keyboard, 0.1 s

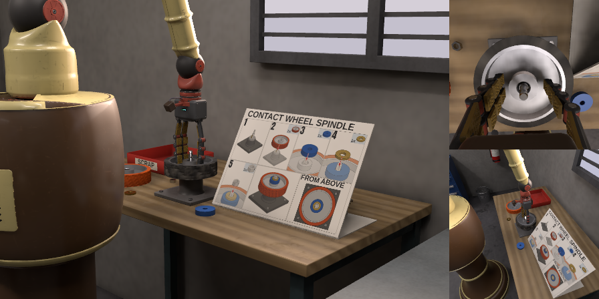R -100 398 1757, 0 100 0, 73 0 -68, 66. Base. Camera 512, 0 21 98, 100 0 0

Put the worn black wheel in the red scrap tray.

> x30
